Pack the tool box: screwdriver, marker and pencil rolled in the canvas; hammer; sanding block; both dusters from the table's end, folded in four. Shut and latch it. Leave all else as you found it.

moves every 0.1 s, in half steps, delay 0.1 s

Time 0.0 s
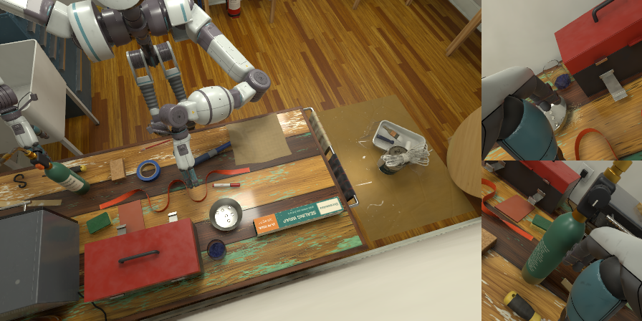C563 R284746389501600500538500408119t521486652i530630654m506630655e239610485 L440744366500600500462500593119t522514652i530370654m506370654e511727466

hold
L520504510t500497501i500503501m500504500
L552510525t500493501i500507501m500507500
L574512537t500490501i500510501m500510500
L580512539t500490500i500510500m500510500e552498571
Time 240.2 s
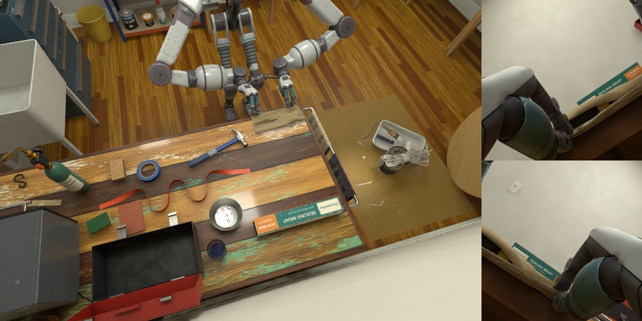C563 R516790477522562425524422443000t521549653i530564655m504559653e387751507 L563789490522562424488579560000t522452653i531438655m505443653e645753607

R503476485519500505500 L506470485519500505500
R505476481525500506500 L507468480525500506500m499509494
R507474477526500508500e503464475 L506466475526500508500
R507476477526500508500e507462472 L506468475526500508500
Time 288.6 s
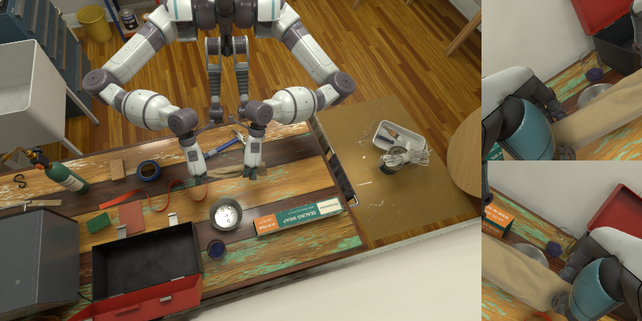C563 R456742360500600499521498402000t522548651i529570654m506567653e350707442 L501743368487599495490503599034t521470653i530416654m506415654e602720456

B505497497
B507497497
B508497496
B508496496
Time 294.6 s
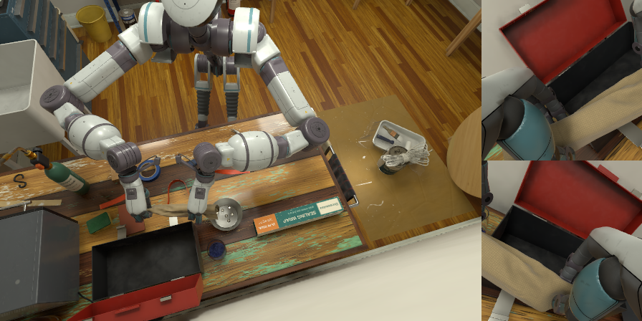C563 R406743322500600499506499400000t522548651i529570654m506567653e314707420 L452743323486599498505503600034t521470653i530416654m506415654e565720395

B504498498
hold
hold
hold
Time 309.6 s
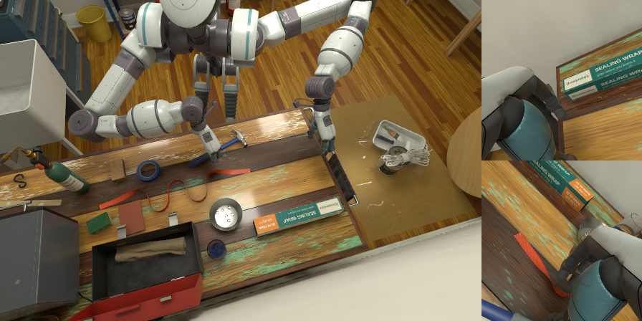C563 R466763404491598515552518417052t521522653i530594655m506594655e343723401 L581740402499600500448499585056t521480653i530404655m506404654e615654526

R540530562496496498500 L539498541
R533536560496498498500 L513500513
R529542558496498498500
R530542555496498495500e540540500 L500502497499500498500
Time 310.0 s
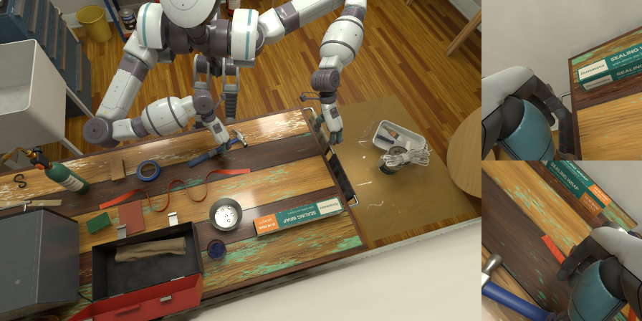C563 R473770417492599512554514417052t521522653i530594655m506594655e354731399 L586740407500600500446499584056t521480653i530404655m506404654e611651533

R529540558496498495500
R528536557495498496500 L500498503500500500500
R517522535
R504508512
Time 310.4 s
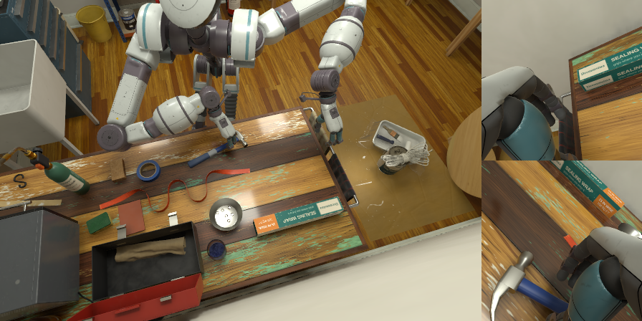C563 R479778427494599508555510417052t521522653i530594655m506594655e362739399 L587739407500600500446500584056t521480653i530404655m506404654e611651534

hold
hold
R503512498500502500500t500502500i500498500m500498500
R508524494t501504500i500497500
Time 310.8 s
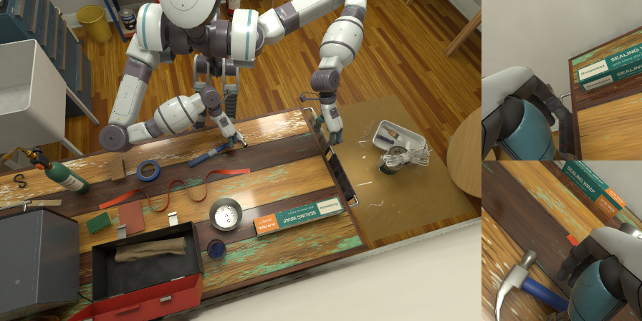C563 R479779427494599509555510417051t521522653i530594655m506594655e362740400 L586739407500600500446500584056t521480653i530404655m506404654e611651533

R507530492500502500500t500501500i500499500
R507528492500504500500e499508506
R504526495
R502524499
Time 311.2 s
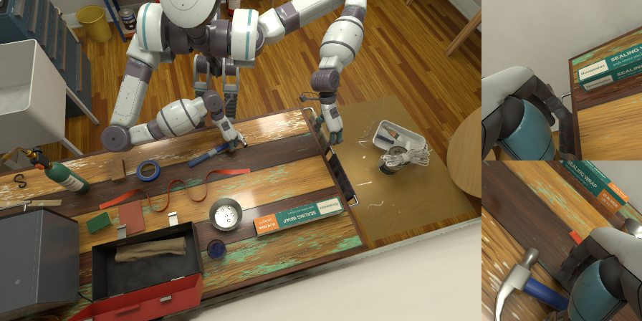C563 R481785426494599509553511416048t521524653i530592655m506592654e362742401 L587739407500600500446500584056t521480653i530404655m506404654e611650533

R498524501
R500520500t500501500i500498500m500498500
R500514500t500505500i500494500m500495500
R500508500m500495500
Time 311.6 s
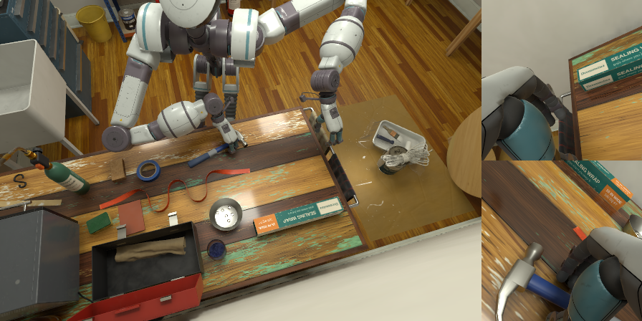C563 R481789426494599509553511416044t521525653i530590655m506590654e361745403 L587740407500600500446500584056t521480653i530404655m506404654e611650533

Rt500504500i500494500m500495500
Rt500504500i500494500m500495500
R498502501t500504500i500494500m500495500
Rt500504500i500494500m500495500
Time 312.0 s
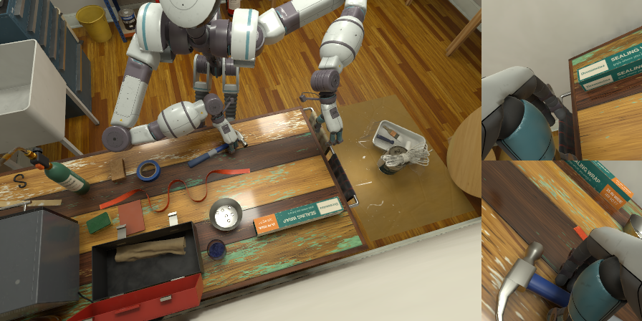C563 R481789426494599509553510416032t521530653i530583655m506583654e361745403 L587740407500600500446500584056t521480653i530404655m506404654e611650533

Rt500504500i500494500m500495500
Rt500504500i500494500m500495500
Rt500505500i500499500m500498500
Rt500505500m500501500
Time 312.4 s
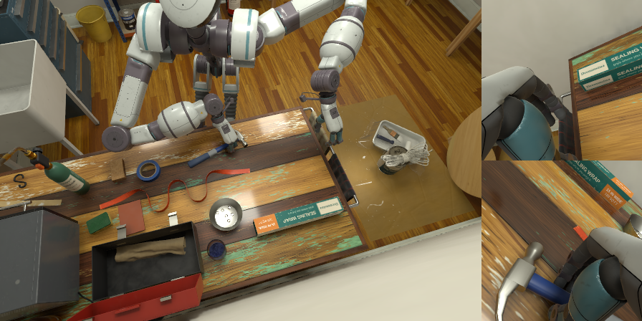C563 R481789426494599509553510416023t522535653i530578655m506579655e361745403 L587740407500600500446500584056t521480653i530404655m506404654e611650533

Rt500505500i500500499m500501500
R500500500t500501499i500497499m500499499
R499490498t501513496i500488497m500494498
R498478494t502526491i500480493m501489496
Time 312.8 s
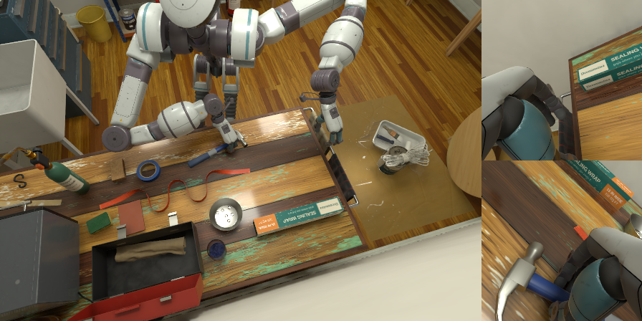C563 R480789426494599509553511416019t522538653i530577655m506578654e361745403 L587740407500600500446500584056t521480653i530404655m506404654e611650533

R497470492t504535486i499475490m501487495e500480487
R496468491t503526489i499481492m500491496e499476486
R497468490t502515494i499487496m500496499
R498470491t503515494i500486495m500498500
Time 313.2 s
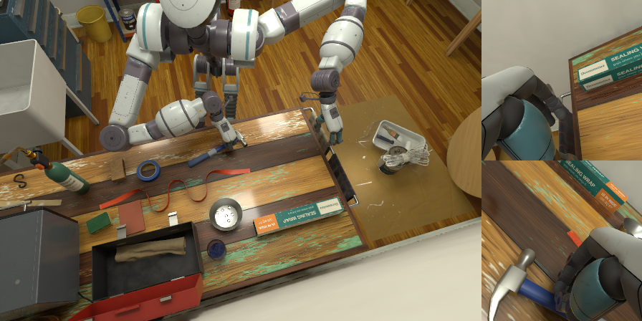C563 R480782424494599509553511416000t521555648i529567652m506567650e361740400 L587739407500600500446500584056t521480653i530404655m506404654e611651533

R499482496t500488506i501506503m500505505
Rt500492505i501503502m500502504
Rt500496504i500500502m500500503
Rt500503501i500497501m500496501
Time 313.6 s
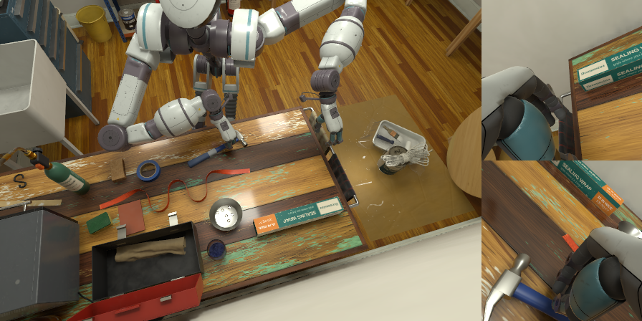C563 R480780423494599509553511416002t521547653i530570655m506569655e361739400 L587740407500600500446500584056t521480653i530404655m506404654e611651533

Rt500497500i500501500m500502500
R505500506499500498500t500493500i500506500m500507500
R510502513498500497500t500489500i500510500m500511500
R512504516496500498500t500489500i500511500m500511500
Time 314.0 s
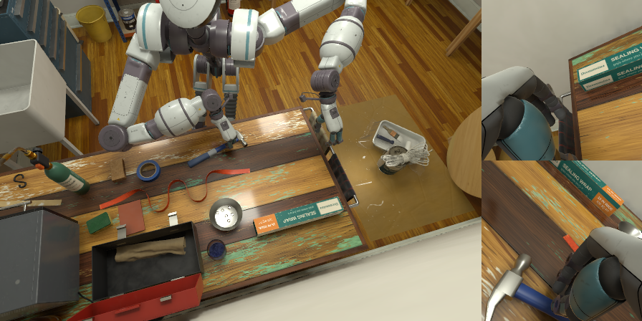C563 R481780425495600508553509416012t521542654i530574655m506574655e362740400 L587739407500600500446500584056t521480653i530404655m506404654e611651533

R511504514496500498500t500489500i500511500m500511500
R509502508t500489500i500511500m500511500
Rt500489500i500510500m500510500
hold
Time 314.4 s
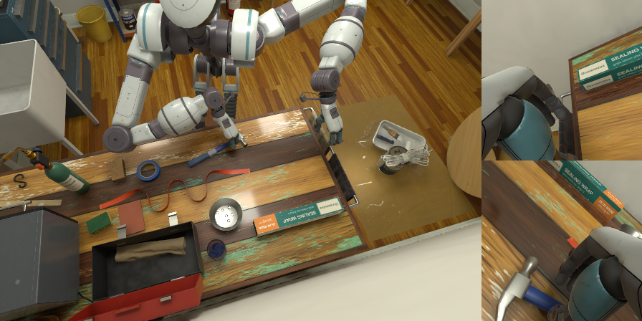C563 R482780426496600506553507416039t521528654i530588655m506589655e365742400 L587740407500600500446500584056t521480653i530404655m506404654e611651533

hold
hold
R500502500
R501512504496500498500
R503522508492500496500e499510506
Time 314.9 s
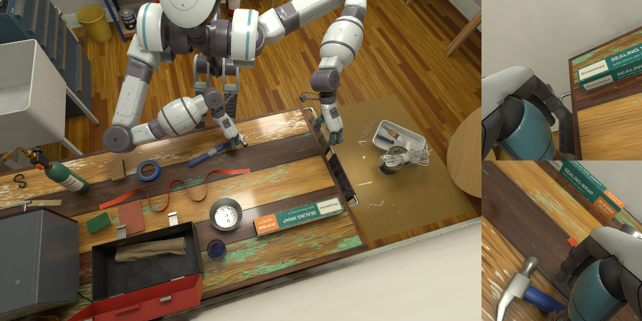C563 R482781426496600506553507416046t521525654i530591655m506591655e364743400 L587740407500600500446500584056t521480653i530404655m506404654e611651533

R506528511491500494500e500514507
R507526510494500495500
R504522505495500496500
R501516502496500498500
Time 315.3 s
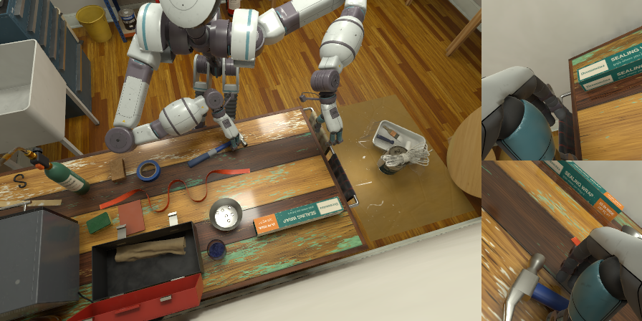C563 R484786428500600500553500415046t521524654i530591655m506591655e365746402 L587740407500600500446500584056t521480653i530404655m506404654e611651533

R498514501496500498500
R498514501498500497500
R500514500498500497500
R500512500496500498500
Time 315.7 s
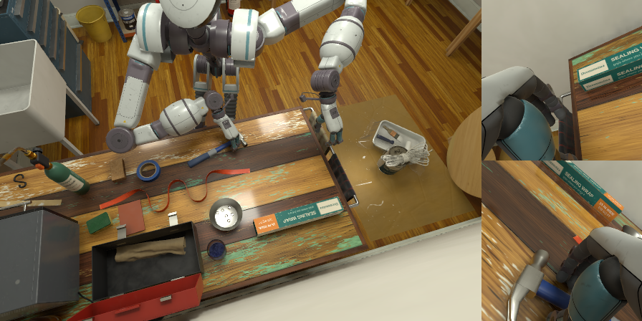C563 R484789428502600498553497415046t521524654i530591655m506591655e363748404 L587740407500600500446500584056t521480653i530404655m506404654e611651533

hold
R500508500t501506500i500496500m500496500
Rt501506500i500495500m500495500
Ri500495500m500495500
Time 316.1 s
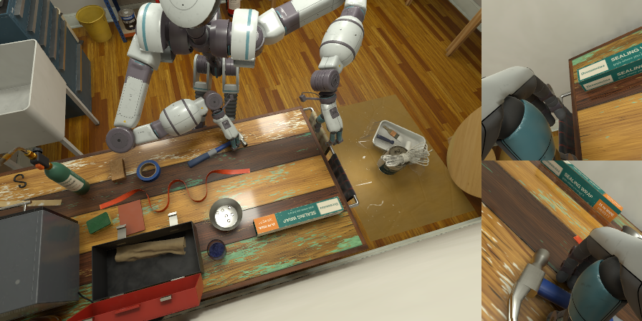C563 R484790428502600497553496415044t521525654i530589655m506589655e363748404 L587739407500600500446500584056t521480653i530404655m506404654e611651533

Rt501506500i500494500m500495500
Rt501506500i500495500m500495500
Rt501507500i500494500m500495500
Rt501508499i500494500m500495500
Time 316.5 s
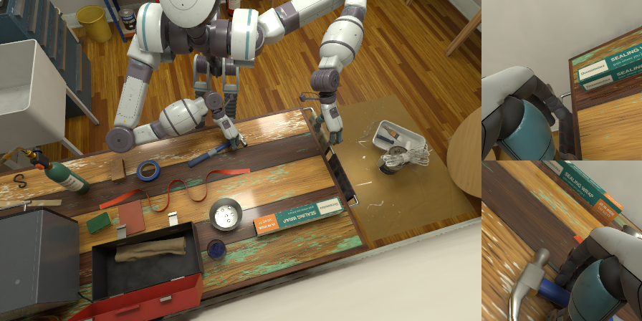C563 R483790429502600497553497416036t521526654i530582655m506583655e363748404 L586739407500600500446500584056t521480653i530404655m506404654e611651533

Rt501509499i500494500m500495500
Rt501509499i500499500m500494500
Rm500499500
Rt500507499m500501499
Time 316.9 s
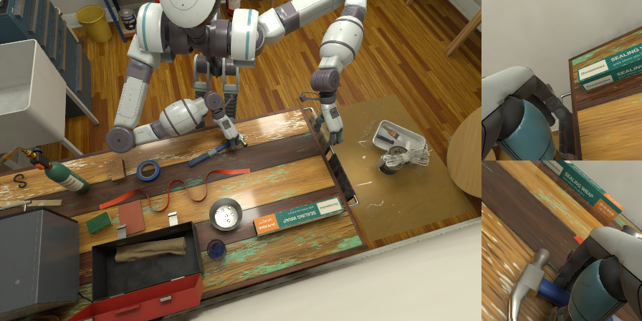C563 R484790428502600497553497416027t521531654i530578655m506578655e363748404 L587739407500600500446500584056t521480653i530404655m506404654e611651533

Rt500507499
Rt500507500
Rt500506500
Rt500507500
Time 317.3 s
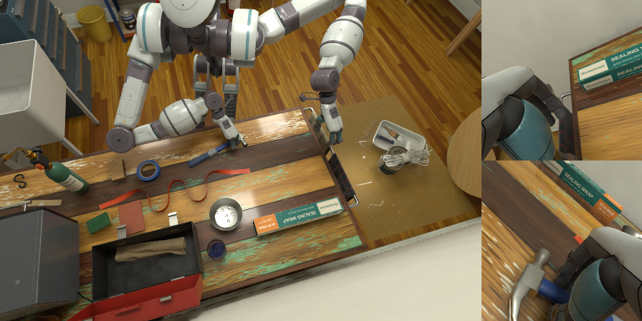C563 R484790428502600497553496416024t521535654i530579655m506579654e363748404 L587739407500600500446500584056t521480653i530404655m506404654e611651533

Rt500507499
Rt500508499
Rt501509497i500493498m500498499
Rt503522493i499484495m500493498
Rt504534487i499477492m500489496 L500502497
Rt505537485i499476490m500488495
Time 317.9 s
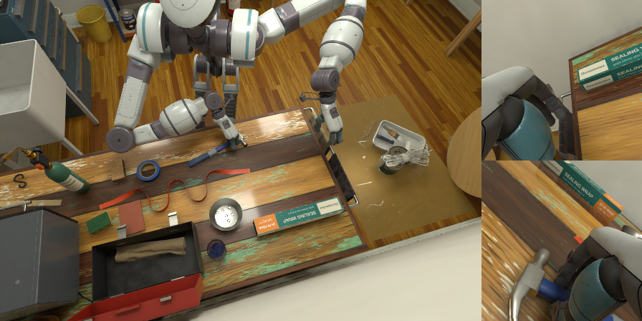C563 R484790428502600497553496416018t521539653i530577655m506578654e363748404 L586739407500600500446500584056t521480653i530404655m506404654e611651533

Rt505537485
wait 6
R500502497
R500496497
R499490496e501490494
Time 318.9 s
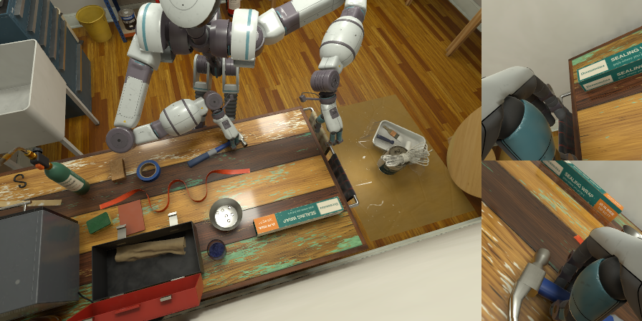C563 R484790428502600497553496415017t521539653i529577654m505577654e363748404 L587740407500600500446500584056t521480653i530404655m506404654e611651533

R499484496e501486492
R498478494e498484491
R496474491
R495470486
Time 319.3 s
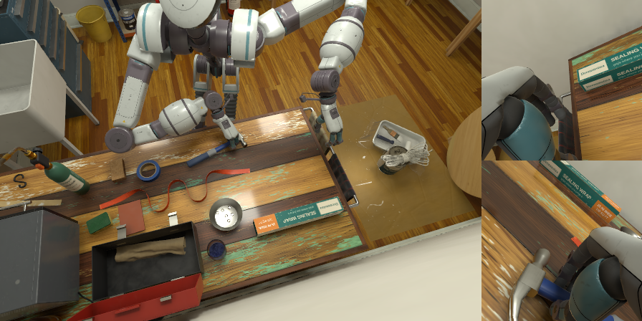C563 R483787427502600496553496416017t521539653i529577654m505577654e362745403 L587740407500600500446500584056t521480653i530404655m506404654e611651533

R495470486
R495472486
R495476486
R497484492
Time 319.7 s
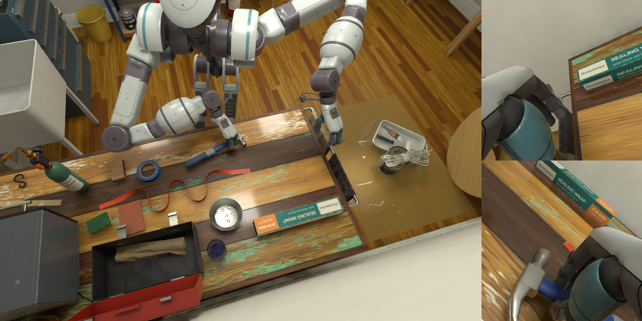C563 R482782424502600496553496416017t521539653i529577654m505577654e361742401 L587740407500600500446500584056t521480653i530404655m506404654e611651533

hold
hold
hold
hold
R493480478502502499500e485476494
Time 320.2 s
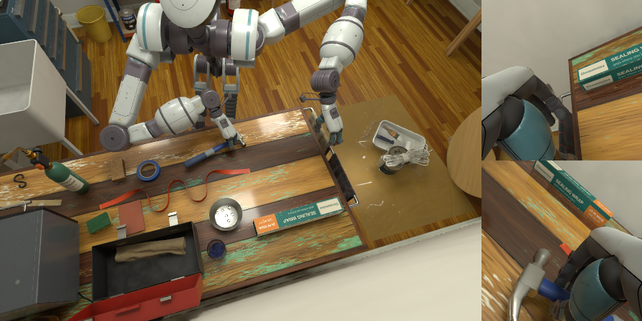C563 R482781423502600496553496416017t521539653i529577654m505577654e360742401 L587740407500600500446500584056t521480653i530404655m506404654e611651533

R485462454503502500500e470458490
R480452445504504502500t504536485e467454490
R480454447504504502500e470456493
R483454448501504502500e472456493
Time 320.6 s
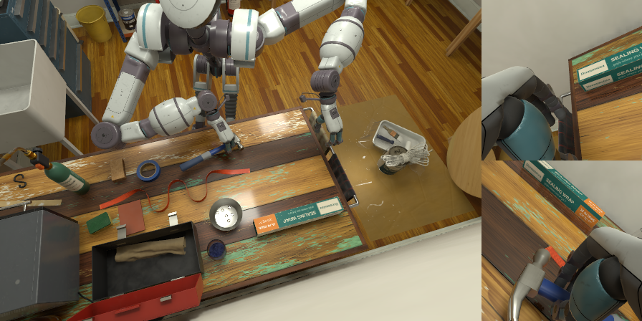C563 R478772413501600499551499414017t521539653i529577654m505577654e354733400 L586740407500600500446500584056t521480653i530404655m506404654e611651533

R483454445501504502500e474458495
R479456440501504502500e466460498
R474458437501504502500e464460502
R472460433500504500500e462460506
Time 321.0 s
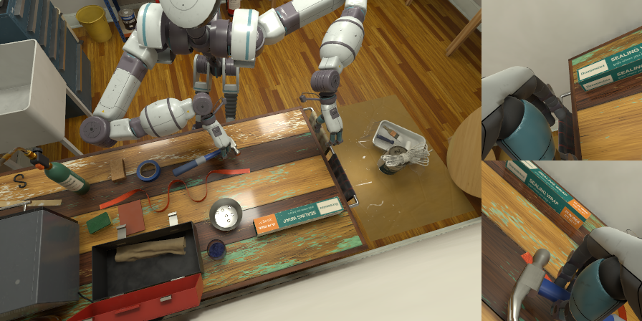C563 R473764400499600500549501413017t520539653i529577654m505578654e347724399 L587740407500600500446500584056t521480653i530404655m506404654e611651533

R473460435500504500500e462462506
R475458434500504500500e469464506
R475460434500504500500e472466506
R475460434500504500500e472468506
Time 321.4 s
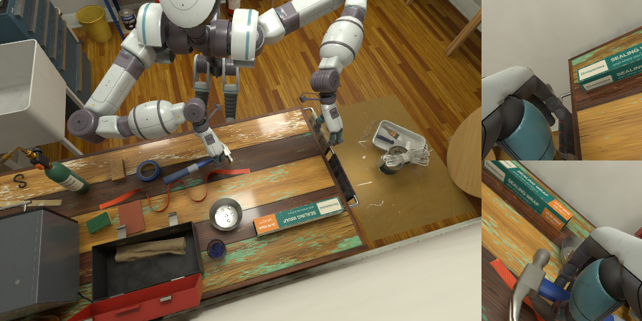C563 R467756386499600501546501411017t520539653i529577654m505578654e340716401 L587740407500600500446500584056t521480653i530404655m506404654e611651533

R473460435500504500500e475470507
R473458435500504500500e479472506
R473462435499504498500e480474507
R474474429499504498500e480476507
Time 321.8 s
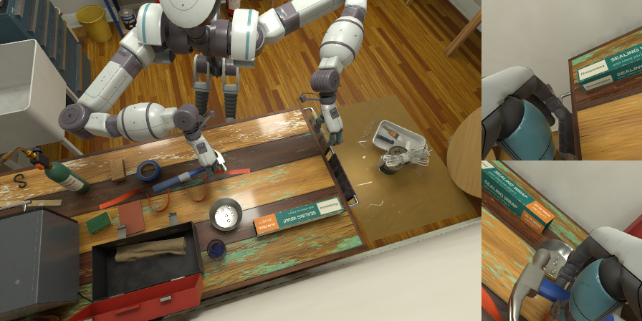C563 R462748371499600502544502410017t520539653i529577654m505578654e335711402 L587740407500600500446500584056t521480653i530404655m506404654e611651533

R474484424500504500500
R474490424500504500500
R474492424497506500500
R474494424497506500500e494492502
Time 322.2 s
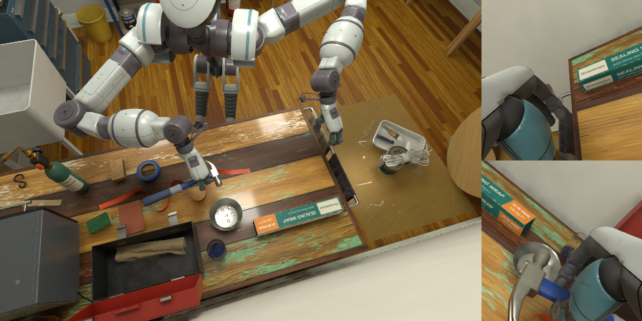C563 R456746354499600502541502409017t520539653i529577654m505578654e333709403 L587740407500600500446500584056t521480653i530404655m506404654e611651533

R476492425500506500500e499490498
R476490425e500490497
R474490424497504500500e505492496
R474490424497506500500e506494495
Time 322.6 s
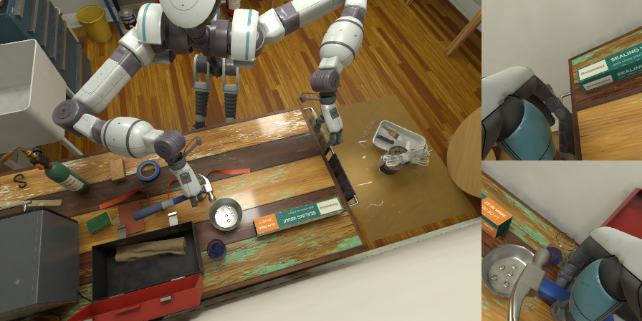C563 R450745338499600502538502407017t520539653i529577654m505578654e333707403 L587740407500600500446500584056t521480653i530404655m506404654e611651533

R474490424e508492494
R476492425499504498500e510492493
R476492425497506500500e511492491
R478496431e513494490
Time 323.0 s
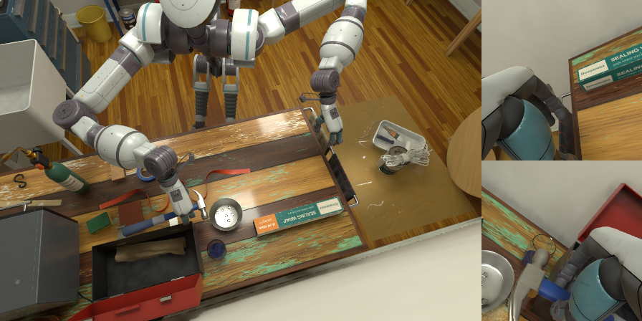C563 R445744321499600502534502406017t520539653i529577654m505578654e336705401 L586740407500600500446500584056t521480653i530404655m506404654e611651533

R481498436499504498500e517500489
R481500439499504498500e517500489
R481500439497504500500e519496488
R481502439498504501500e520494487
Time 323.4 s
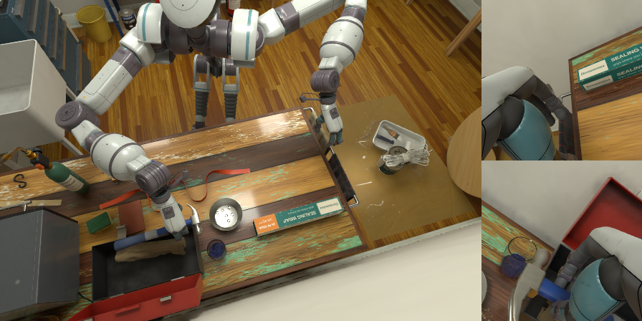C563 R440745307500600502532502405017t520539653i529577654m505578654e340705399 L586740407500600500446500584056t521480653i530404655m506404654e611651533

R483500438498504501500
R484502439497504500500
R483500438497504500500
R481500439499506498500
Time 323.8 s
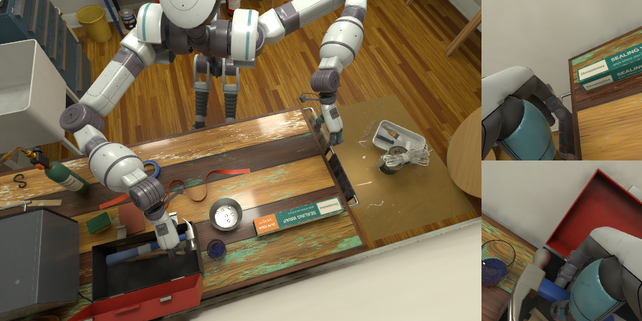C563 R436747293499600502529502404017t520539653i529577654m505578654e345705396 L587740407500600500446500584056t521480653i530404655m506404654e611651533

R483500445e528492484
R489498466498502501500
R497494490
hold
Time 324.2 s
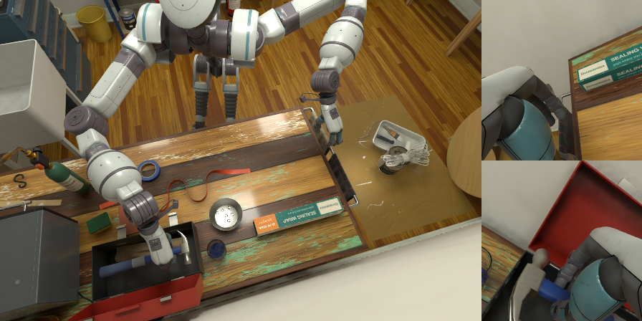C563 R434747285500600502527502404017t520539653i529577654m505578654e349704394 L587740406500600500446500584056t521480653i530404655m506404654e611651533

hold
hold
hold
R503530498497500500500
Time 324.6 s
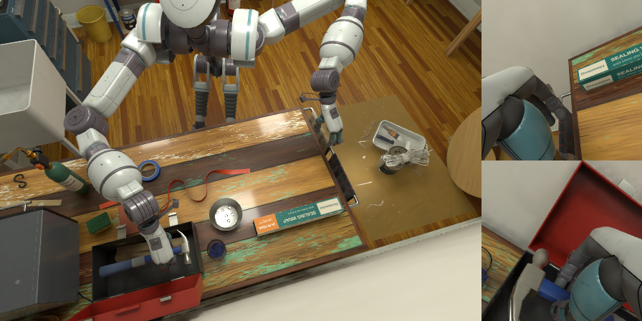C563 R434747285500600502527502404017t520539653i529577654m505578654e349704394 L586740407500600500446500584056t521480653i530404655m506404654e611651533

R505564496494500499500
R505582496494500499500
R504574495493500498500e499538508
R503564498e502530506
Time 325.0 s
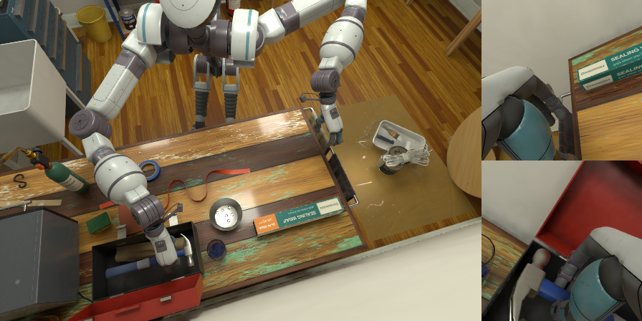C563 R435763284500600498527498404017t520539653i529577654m505578654e349713395 L587740406500600500446500584056t521480653i530404655m506404654e611651533

R503554500e504526505
R503552500e507526502
R502554499e508526504
R503552498e510524503
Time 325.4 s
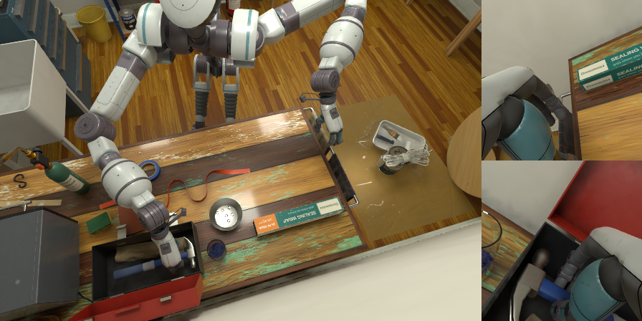C563 R435776283500600498527497404017t520539653i529577654m505578654e351719396 L587740407500600500446500584056t521480653i530404655m506404654e611651533

R504548499e510524503
R503534500e507518502
R500518500e504510502
R498510501e503504498
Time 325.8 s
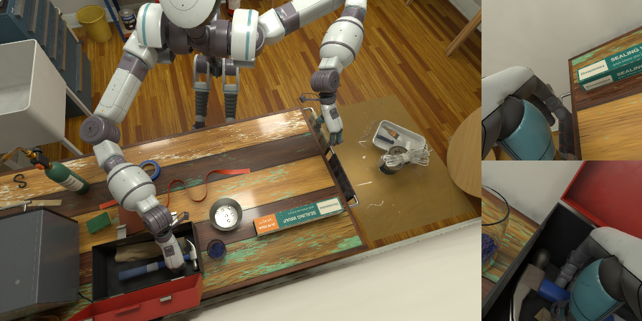C563 R436785283501600497527497404017t520539653i529577654m505578654e353723397 L587740406500600500446500584056t521480653i530404655m506404654e611651533

R498510501
R500508500t506537485i500476491
R500508500
hold
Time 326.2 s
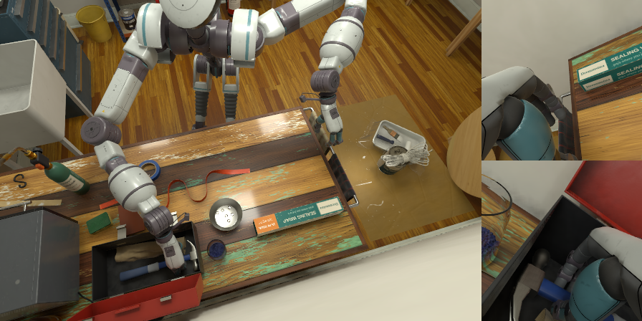C563 R436788283501600497527497404017t521539653i531577655m506578654e353724397 L587740407500600500446500584056t521480653i530404655m506404654e611651533

hold
hold
R500496500
R500500500t505537485
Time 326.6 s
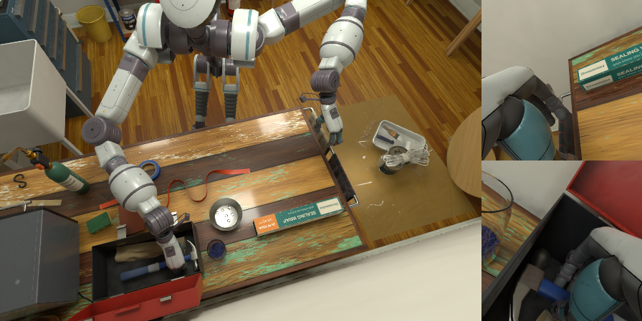C563 R436788283501600497527497404017t521539653i531577655m506578654e353724397 L587740407500600500446500584056t521480653i530404655m506404654e611651533

Rt503527490i498484493m501493497
Rt501506497i499499498m500502499
Rt501491500i500509500m500509501
Rt501488501i500510501m500509501
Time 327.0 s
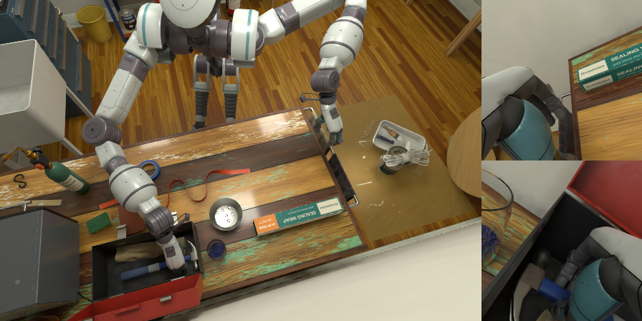C563 R436789283501600497527497404022t521538652i530580654m506582654e353725397 L587740407500600500446500584056t521480653i530404655m506404654e611651533

Rt500488501i500509501
Rt500495500i500503500m500502500
hold
Rt500501500
